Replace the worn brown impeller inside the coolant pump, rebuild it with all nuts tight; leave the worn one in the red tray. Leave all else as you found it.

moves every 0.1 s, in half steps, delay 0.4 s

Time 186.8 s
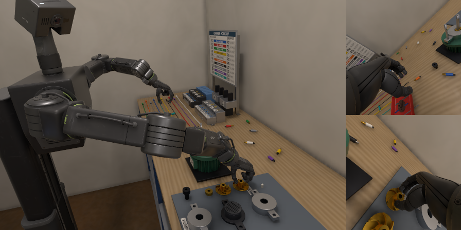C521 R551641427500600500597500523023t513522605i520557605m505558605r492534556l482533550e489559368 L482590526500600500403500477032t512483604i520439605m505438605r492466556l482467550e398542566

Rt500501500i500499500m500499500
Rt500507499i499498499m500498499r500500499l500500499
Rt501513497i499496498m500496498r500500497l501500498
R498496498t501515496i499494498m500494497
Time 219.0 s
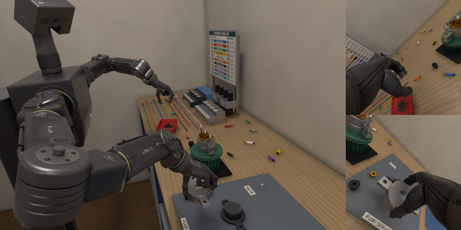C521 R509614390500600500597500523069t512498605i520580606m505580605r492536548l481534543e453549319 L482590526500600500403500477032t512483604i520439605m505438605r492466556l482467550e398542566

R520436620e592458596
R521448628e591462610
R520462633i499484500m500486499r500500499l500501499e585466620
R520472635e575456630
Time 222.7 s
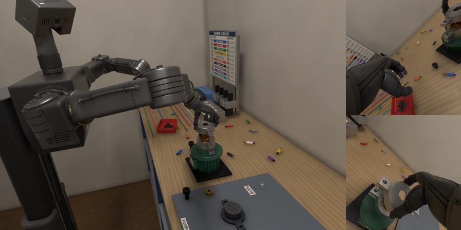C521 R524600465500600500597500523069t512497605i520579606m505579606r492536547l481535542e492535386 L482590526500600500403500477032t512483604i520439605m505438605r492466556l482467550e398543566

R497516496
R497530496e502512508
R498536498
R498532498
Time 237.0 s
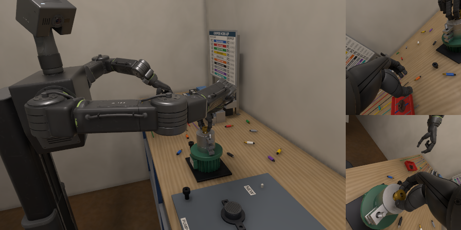C521 R525602465500600500455500589021t512523604i520557605m505556604r492534554l482533549e493553386 L482590526500600500403500477032t512483604i520439605m505438605r492466556l482467550e398543566

R494498499504626501500r500500498l500500498e492418502
R496498499504628499500t504520493r500500498e496452521
R496498501504636499500
R498498500503644495500r500501498l500500498e501486569
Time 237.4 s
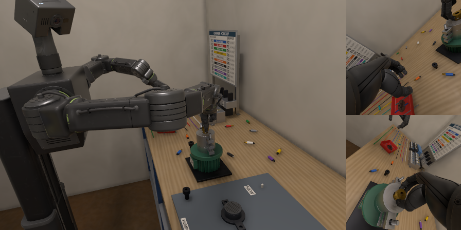C521 R525602464500600497518503598020t512524604i520557605m505555604r492534552l483534547e492545377 L482590526500600500403500477032t512483604i520439605m505438605r492466556l482467550e397543566

R498498500503646495500e499482598
R498498500501646496500e491472620
R498498500499644496500t504518494i498491497m500493497r500501499l500501499e476456639
R500498500499608496500t502508498i499496499m500497499r500500499l500501500e472456618
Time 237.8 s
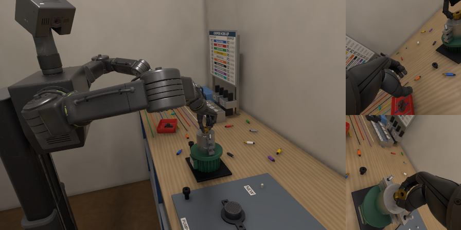C521 R524602464498600498579503561020t511524604i520557605m505555604r492534550l482534545e491535378 L482590526500600500403500477032t512483604i520439605m505438605r492466556l482467550e398543566

R500496500499558496500t501500500i500501500m500501500r500500501l500500501
R500496498500486498500t501500500i501502500m500501500e491474508
R500498498500424500500t501499500i501503500m500502500e509496443
R499498496500382500500t501499500i500503500m500502500e519516398
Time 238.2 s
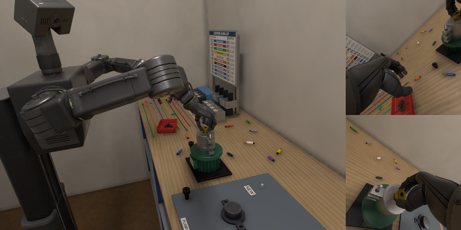C521 R524602464498600501599502485020t511523604i520556605m505555604r492535548l482534543e491531395 L482590526500600500403500477032t512483604i520439605m505438605r492466556l482467550e398543566

R497498496500362500500t501496500i500505500m500505500
R497498494502356498500t501494500m500506501r500500502l500500501e510520394
R497498496502356500500t501494500
R497498496502364500500t501497500r500498503l501499504
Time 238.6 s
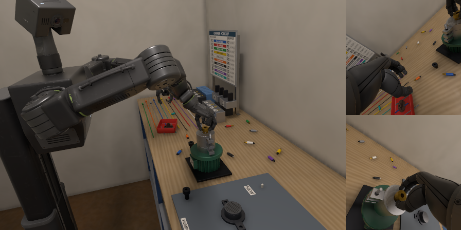C521 R524602465499600500600501493025t511520604i521559605m505557604r492535549l482534544e488526400 L482590526500600500403500477032t512483604i520439605m505438605r492466556l482467550e398543566

R500496498504374499500r500498503
R502494502506380499500i499501500l500500503e511590463
R502496500506376499500r500500502l500500502
R502498498504366501500t500504500i500498500m500497500r500501502l500500502
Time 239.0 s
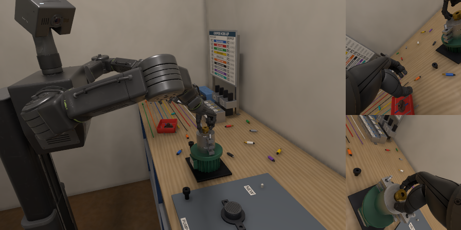C521 R524603464499600498575503567036t512514604i521563605m505563605r492535551l482534545e490529383 L482590526500600500403500477032t512483604i520439605m505438605r492466556l482467550e398543566

R499498496505356503500t500509500i500492500m500491500
R496498499505364505500t500512500i500489500m500489500
R492496500507406505500t500502500i500500501m500499500
R492498500504462501500t501506498i499497499m500499498r500500499l500500499
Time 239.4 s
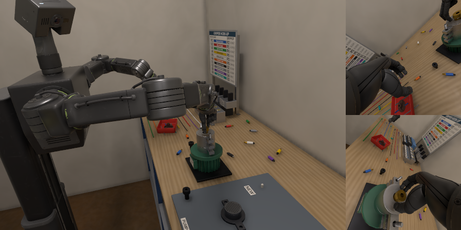C521 R525602465501600497515503599037t513514604i520564605m505564605r492533554l482533549e492539377 L482590526500600500403500477032t512483604i520439605m505438605r492466556l482467550e398543566

R495498495502534500500t501516495i499495498m500496497r500500497l500500498e499492465
R497498494500590498500t502521493i499491497m500492496l501500498
R497498496500622500500t502516495i499494498m500494498r500500498l501500498e496442419 Le504496499
R496498499502632500500t503517494i499491498m500492497r500500498l501500498
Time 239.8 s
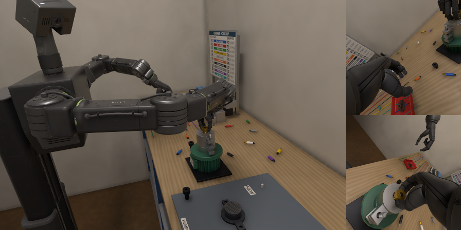C521 R525602465500600500449500586025t513520604i520559605m505557605r492534555l482533550e493553388 L482590526500600500403500477032t512483604i520439605m505438605r492466556l482467550e398543566

R496498499504630499500r500500498l500500498
R496498499504622499500t503520494i498488498m500489497r500500498l500500498
R496498499504622501500t503520493i498488497r500500498l500500498e494440520
R496498499502630502500
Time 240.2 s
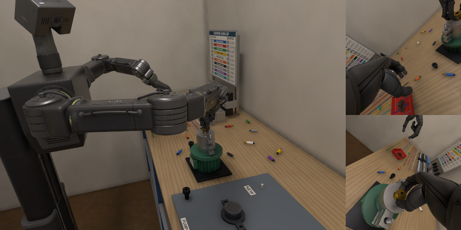C521 R525602464501600498494502600021t512524603i520558604m505556604r492534552l483533548e492549380 L482590526500600500403500477032t512483604i520439605m505438605r492466556l482467550e397542566

R498498500502638500500t504521493r499501498l500501498
R498498500501644496500e501490586
R498498500501646496500e497490607
R498498500499648496500e483474632
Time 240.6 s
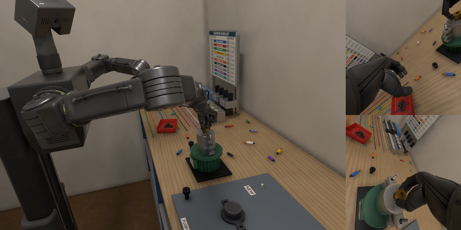C521 R524602464499600499560502580020t512524604i520557605m505555604r492533550l482533545e491534377 L482590526500600500403500477032t512483604i520439605m505438605r492466556l482467550e398542566

R498498500497628496500e474466627
R498498500497584496500
Rt505523492i498491497r500501499l500501499
R500498498
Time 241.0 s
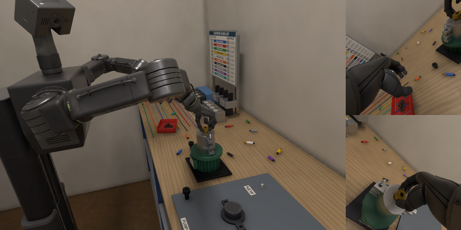C521 R524602464499600501600501502020t512523604i520556605m505555604r491534548l482534544e491530393 L482590526500600500403500477032t512483604i520439605m505438605r492466556l482467550e398542566

hold
Rt507522492r500501500
Rt505518494i499492498m499492497
R500498498500498500500t502507498i500497499m500497499
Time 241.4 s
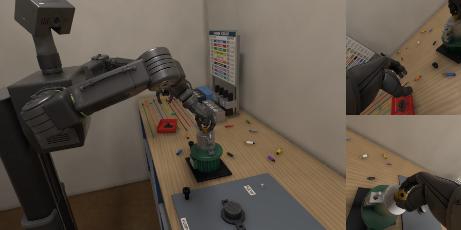C521 R524602465500600500594500467020t511523604i520556605m505555605r491535547l482535543e488527403 L482590526500600500403500477032t512483604i520439605m505438605r492466556l482467550e398542566

R500498498500490502500t499500500i500501500m500501500r500499500
R500498498500454502500t499499500e504490469
R500498498500412502500t500499500i500502500m500502500e514502426
R498500498500378500500t500499500i500503500m500502500
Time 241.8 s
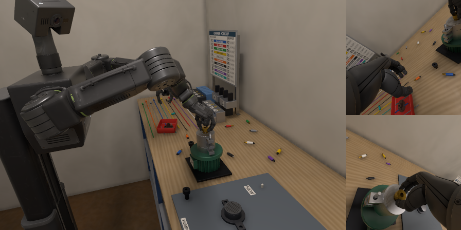C521 R524602464501600500594500467021t512522604i520556605m505555605r492536547l482535543e488527404 L482590526500600500403500477032t512483604i520439605m505438605r492466556l482467550e398542566

R497498496500360500500t500496500i500506500m501506500r500500501l500500501
R497498494500356500500t500494500m500506500r500498502l500499503
R497498494500358500500t501495500m500505500r500499505
R497498496502366500500t501498500i500502500l501498504
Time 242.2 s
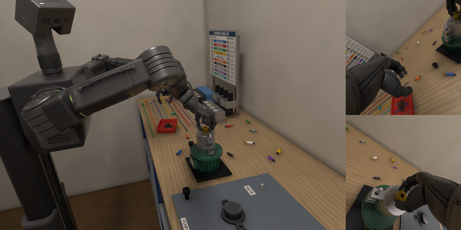C521 R524602465499600500600501495026t512519604i520558605m505557605r492535547l482535543e489526399 L482590526500600500403500477032t512483604i520439605m505438605r492466556l482467550e398542566

R500496500504376499500r500500503l500500503
R502494502506380499500r500500502e511598461
R504496499504374501500r500500502l500500501e514634487
R501498496504364501500t500504500i500497500m500497500r500500503l501499502
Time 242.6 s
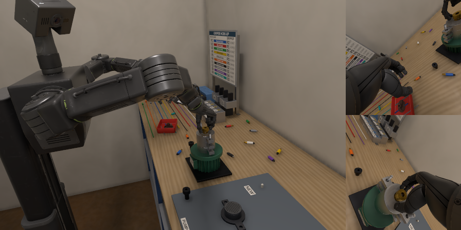C521 R524603464499600497567503574037t512514604i520563605m505563605r492533551l482534546e490529380 L482590526500600500403500477032t512483604i520439605m505438605r492466556l482467550e398542566

R499498494505356503500t500510500i500491500m500491500e505598568
R495498497507366505500t500511500i500489500m500489500
R492498500505408505500t501504500i500499500m500499500
R492498500505468503500t501508498i499497499m500498499r500501498l500500499
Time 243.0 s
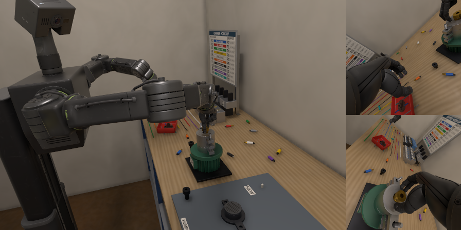C521 R525602465501600497504503600036t512515604i520563605m505563605r492533554l482533549e492546377 L482590526500600500403500477032t512483604i520439605m505438605r492466556l482467550e397543566

R495498495500542500500t502517494i498494498m500495497r500500497l500500498e501486463
R497498494500596500500t502521492i499491497m500492496
R497498496500628500500t503522492i499489497m500491496r500500498l501500498
R496498499502636500500t503520493i499487497m499490497r500500498l501500498e495422442
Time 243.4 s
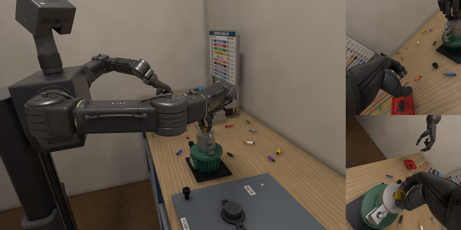C521 R525602465500600500449500586024t513522605i520558605m505557605r492533556l482533550e493553387 L482590526500600500403500477032t512483604i520439605m505438605r492466556l482467550e398542566

R494498499504632499500r500500498
R494498499504626499500t504520493r500500498l500500498e493422495
R494498499504628499500m500491497r500500498l500500498
R496498501504636499500
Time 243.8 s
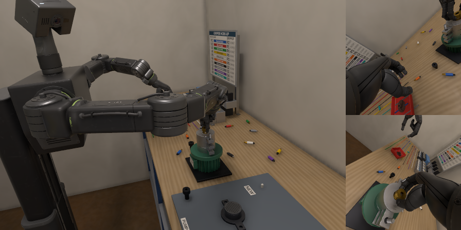C521 R525602464501600498496503600020t512525603i520558605m506556604r492533552l483533547e492549379 L482590526500600500403500477032t512483604i520439605m505438605r492466556l482467550e397542566

R498498500504642497500r500501498l500501498
R498498500503646495500e500484594
R498498500501646496500e489464622
R498498500499646496500t505519494i498490497m500492497e475446643
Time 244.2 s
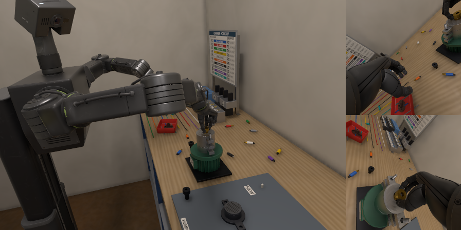C521 R524602464498600498571502570019t511524604i521557605m505555604r492533550l482533545e491536378 L482590526500600500403500477032t512483604i520439605m505438605r492466556l482467550e398542566

R500498500497612496500t502509498i499495499m500496499e471452622
Rt500501500i500501500m500501500
R500498500500494498500t500499500i500502500
R500498498500430500500i500503500m500502500
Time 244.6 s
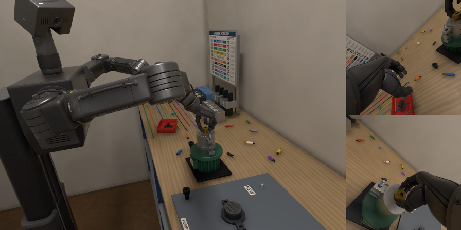C521 R524603464499600501600501506019t511524604i521556605m505555604r492534548l482534543e491533389 L482590526500600500403500477032t512483604i520439605m505438605r492466556l482467550e398542566

R499498496500384500500t502499500i500503500m500502500e516506405
R497498494500362500500t502498500i500504500m500504500
R497498494500356500500t501494499i500505500m500506500r500500503l500499503
R497498494500356500500t501494499r500499503
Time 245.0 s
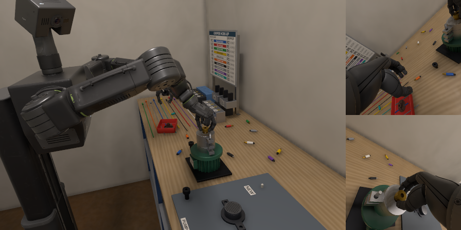C521 R524602465500600500597500476024t509521604i520557605m505556605r492534548l482534543e488527402 L482590526500600500403500477032t512483604i520439605m505438605r492466556l482467550e398542566

R497498496502364500500t501496500l499501504
R500496500504374499500r499501503l500500503
R502494502506380499500r499501503l500499503e511588461
R502496500504376501500m501501500l501499502e512632479
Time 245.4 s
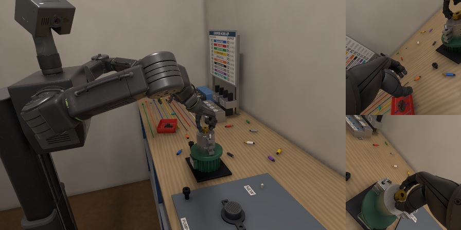C521 R524603464499600498582502557035t512516604i520563605m505562605r492534550l482533546e490529383 L482590526500600500403500477032t512483604i520439605m505438605r492466556l482467550e398542566

R502496498504366501500t501503500i499498500m501498500r500500503
R499500494505358503500t500509500i499492500m500492500
R495498497507360505500t500512500i500489500m500489500r500500501e503560597
R492498500507400505500t500503500i500499500m500499500
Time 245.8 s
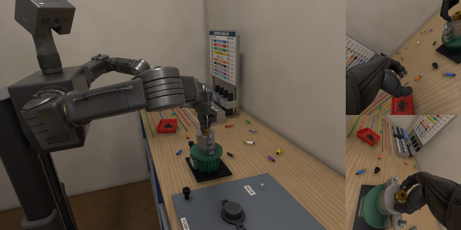C521 R524602465501600497526503597038t512514604i520564605m505564605r491534554l482533549e492540376 L482590526500600500403500477032t512483604i520439605m505438605r492466556l482467550e398542566

R492496500505454503500t501506498i499497499m500499499r500500498l500500499
R495498497502528500500t502515495i499494498m500496497l500500498
R497498494500588500500t502517495i499493498m500494498r500500497
R497498496500624498500t502518495i499492498m500494498l501500498
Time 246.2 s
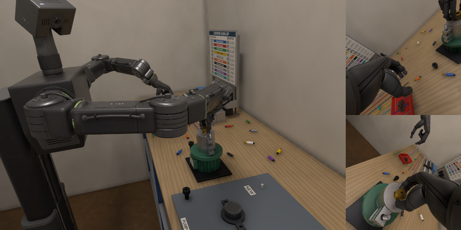C521 R525602465500600499453501589023t512522604i520559606m505557605r491534555l482533550e493553387 L482590526500600500403500477032t512483604i520439605m505438605r492466556l482467550e398542566

R498496498500636500500t503517495i499491498m499493498r500500498l501501498e493426432
R496496499504634499500t503519494i498487497m499489497r500500498
R496498499504628501500t503520493r500500498l500500498
R496498499504626499500i498487497r500500498l500500498e496438519
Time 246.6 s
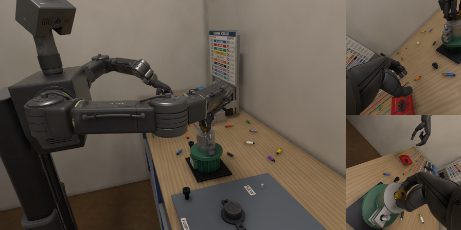C521 R525603464501600498483502599021t512524603i520558605m505557604r492534553l482533548e492550380 L482590526500600500403500477032t512483604i520439605m505438605r492466556l482467550e398542566

R496498501504632499500r500500498
R498498500504640497500
R498498500504646497500r500501498l500501499e503494585
R498498500502648498500e492470616
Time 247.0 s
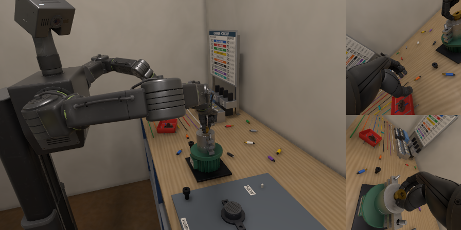C521 R524603464500600498546502589020t513524604i520557605m504555604r492534551l482533545e491539376 L482590526500600500403500477032t512483604i520439605m505438605r492466556l482467550e398543566

R500498500500648498500e477448643
R500498500498622498500e469446634
R500496498497580496500
Rt504523492r500501499l500501499
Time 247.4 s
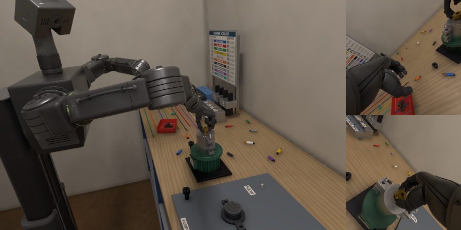C521 R524603464499600500595501531020t512523604i520556605m504555604r492534548l482534544e492535383 L482590526500600500403500477032t512483604i520439605m505438605r492466556l482467550e398542566

hold
hold
hold
R500498498500498502500t504518495i499492498m500494498
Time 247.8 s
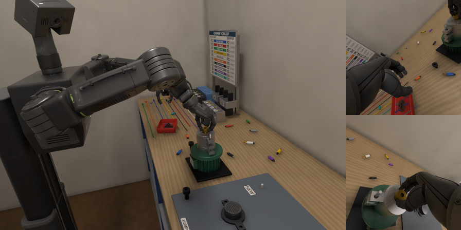C521 R524602465500600501595500469020t511523604i520555605m504555605r492535548l482535544e488527402 L482590526500600500403500477032t512483604i520439605m505438605r492466556l482467550e398542566

R500498498500488502500t501506498i500497499m500498499
R500498498500450502500t500499500i500501500m500501500e505490464
R500498498500406502500t500499500e516504424
R498498498500374500500t500499500i500502500m500502500
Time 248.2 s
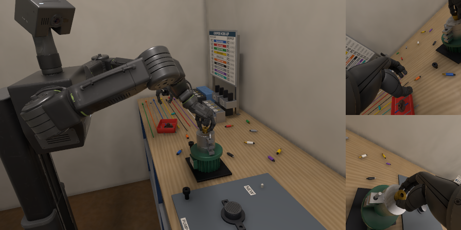C521 R524602465501600500594500467020t511523604i520556605m504555605r492536547l482535543e488527404 L482590526500600500403500477032t512483604i520439605m505438605r492466556l482467550e398542566

R497498494500360500500t499499500i500503500m500502500
R497498494500356500500t499496499i500506500m500506500r500499501l500499501
R495500495500358500500t500494500i500506500m501507500r500498503l501498502e503514422
R497498496502366500500t501496500r500499505l501497503
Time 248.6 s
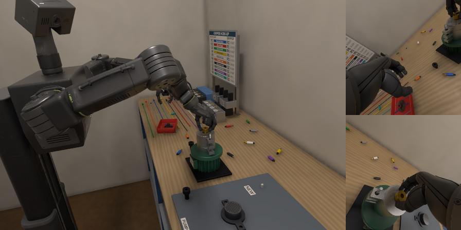C521 R525602465500600500600500497024t512519604i520556605m504556605r492536547l482535543e489526399 L482590526500600500403500477032t512483604i520439605m505438605r492466556l482467550e398542566

R500496500504376499500l500499504e508564447
R502494502506380499500t501500500i500501500r500500502l500500504e515614460
R502496500504372501500r500500502l500500502
R501498496505362503500t501505500i500496500m500496500r500500503l500500503
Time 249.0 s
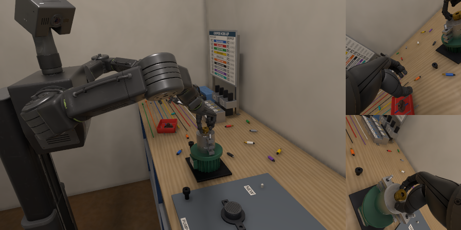C521 R524603464499600497565503576036t511514604i520563605m505563605r492534550l482533545e490528381 L482590526500600500403500477032t512483604i520439605m505438605r492466556l482467550e398542566

R499498494505354503500t501511500i500490500m500491500
R494498499507370505500t501509500i500491500
R492496502507414505500t500504500i499499500m500500499l501500500
R494498499505478503500t501508497i499496498m500498498r500500498l501500498
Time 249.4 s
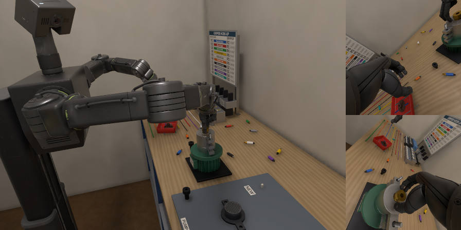C521 R525602464501600497501503600035t512515604i520563605m505563605r492534554l482533549e492545378 L482590526500600500403500477032t512483604i520439605m505438605r492466556l482467550e398542566

R495498497500548500500t501518493i499493497m500495497e500488459
R497498494498600500500t502520493i499492498m500493498r500500498l500500498
R495496497500626500500t502520493i499489497m500492498r500500498l500500498e496440419 Le504498499
R496496499502632500500t503519494i498488497m500491498r500500498
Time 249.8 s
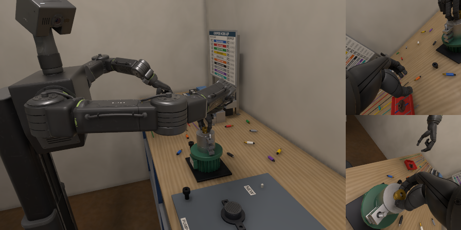C521 R525602465500600500449500586024t513521604i520558605m505558604r492534555l482533550e492553388 L482590526500600500403500477032t512483604i520439605m505438605r492466556l482467550e398542566

R496498499504630499500i498487497m499490497r500500498l501500498
R494498499504626501500t504520493r500500498e493428497
R496498499504628499500i499489497m500492497r500500498l500500498
R496498499504634499500
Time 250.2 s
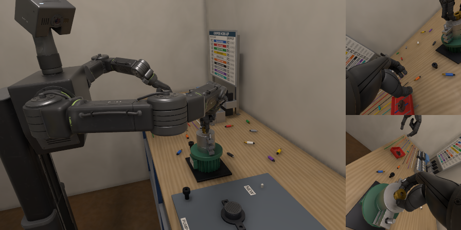C521 R525603464501600498498502600020t512524603i520557605m505556604r492534552l482533547e492549379 L482590526500600500403500477032t512483604i520439605m505438605r492466556l482467550e397542566

R498498500504642497500m500492497r500501498l500500498
R498496500501646496500e500486592
R498498500501646496500e493474618
R498498500499646496500t505519494i498490497m500493498r499501499l500501500e477452641
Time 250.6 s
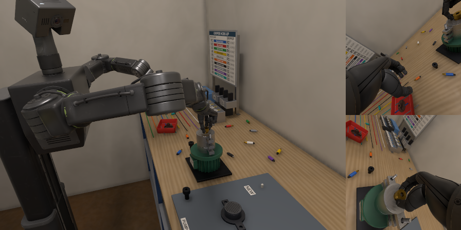C521 R524603464499600498564502577020t512524604i520557605m505555604r492534550l482533545e491536377 L482590526500600500403500477032t512483604i520439605m505438605r492466556l482467550e398542566

R500498500497612496500t502509498i499496499m500497499e473454622
R500496500498564498500t500500499i500501500m500501500r500500501l500500501e477464580
R500496500498492498500t500499500r501499501l500499500
R500498498500430500500t501499500i500502500m500502500
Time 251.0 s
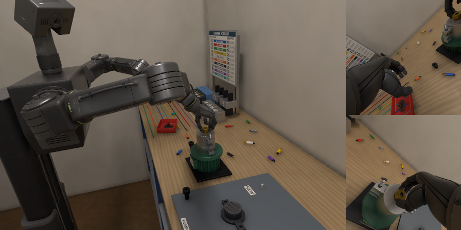C521 R524603464499600501600501496020t512523604i520556605m505555604r492535548l482533544e491531394 L482590526500600500403500477032t512483604i520439605m505438605r492466556l482467550e398542566

R497498496500386500500t502499500i500503500m500502500e518514403
R497498494500364500500t501498500i500505500m500504500
R497498494500358500500t501494500i500505500m500506500r499500502l500500502
R497498494500356500500m500505501l500500503
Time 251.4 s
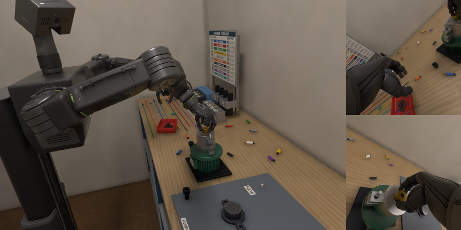C521 R524603465500600500597500477024t510520604i520557605m505556604r492535549l482533544e488527402 L482590526500600500403500477032t512483604i520439605m505438605r492466556l482467550e398542566

R497498496502364500500t501497500i500502500r499499505l500500505
R500496498504374499500
R502496500506380499500r500500504
R504496499504376499500r500500502l501500502e511608486
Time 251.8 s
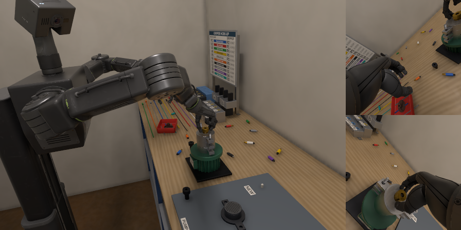C521 R524603464499600498582502557035t512515604i520563605m505563604r492534550l482533545e491529383 L482590526500600500403500477032t512483604i520439605m505438605r492466556l482467550e398542566

R502496498504366501500t500503500i500498500m500498500
R500498498505356503500t500508500i500492500m500492500
R496498499505360505500t500509501i500491501m500491501
R492498502505400505500t500506500i499498500m500498500l500500499
